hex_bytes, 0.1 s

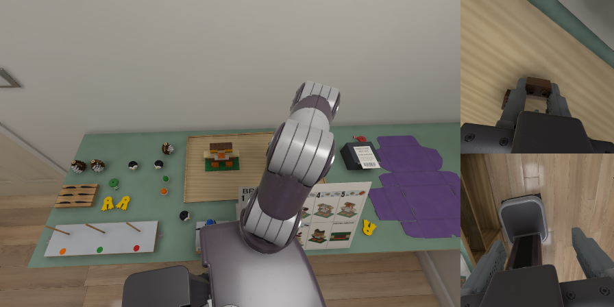R 387 627 -178, 0 100 0, 16 0 -99, 94. L 223 810 420, 1 100 1, -89 1 -46, 31. Base. Head 81 57. Camera 865, 0 84 55, 100 0 0

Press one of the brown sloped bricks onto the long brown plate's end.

80080080080080080000074388673F80D8016EEC6B800800800800800
